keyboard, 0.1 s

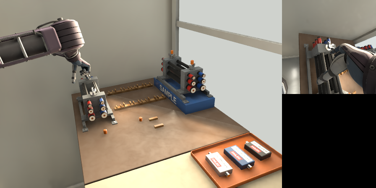R -313 372 947, -8 98 -16, 42 18 89, 60, tips 13 -10 103, 13 89 104, 5 36 62, -8 34 55, -18 32 50. Base. Camera 529, -3 44 90, 100 7 0

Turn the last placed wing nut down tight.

> a4 r1 w6 k1 x1
